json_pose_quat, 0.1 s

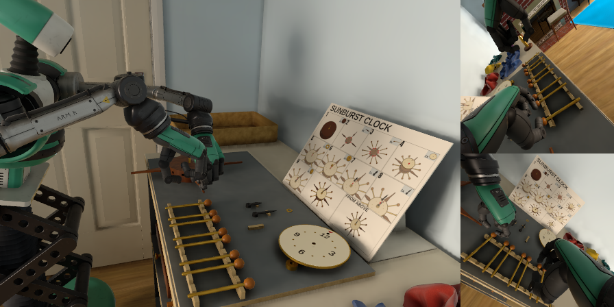R 441 -405 164, -1 0 -100, 100 0 -1, 8, tips 17 31 107, 18 64 108, 7 43 74, -10 40 66, -22 39 60. L 507 -256 80, 0 1 -100, 0 100 1, 7, tips 18 -31 107, 18 -64 108, 6 -43 74, -10 -40 66, -21 -39 60. Base. Camera 334 -1009 457, 30 89 -34, 95 -31 3
{"right": {"position": [0.441, -0.405, 0.164], "rotation": [0.002, -0.709, -0.705, 0.004], "gripper": 0.008, "thumb": [0.017, 0.031, 0.107], "index": [0.018, 0.064, 0.108], "middle": [0.007, 0.043, 0.074], "ring": [-0.010, 0.040, 0.066], "little": [-0.022, 0.039, 0.060]}, "left": {"position": [0.507, -0.256, 0.080], "rotation": [0.002, 0.000, 1.000, 0.006], "gripper": 0.007, "thumb": [0.018, -0.031, 0.107], "index": [0.018, -0.064, 0.108], "middle": [0.006, -0.043, 0.074], "ring": [-0.010, -0.040, 0.066], "little": [-0.021, -0.039, 0.060]}, "base": [0.000, 0.000, 0.000]}

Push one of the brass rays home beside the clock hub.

{"right": {"index": [0.018, 0.064, 0.107], "middle": [0.007, 0.043, 0.075], "little": [-0.021, 0.039, 0.060]}, "left": {"position": [0.498, -0.256, 0.060], "gripper": 0.008, "middle": [0.006, -0.043, 0.075], "ring": [-0.010, -0.040, 0.065], "little": [-0.022, -0.039, 0.059]}}
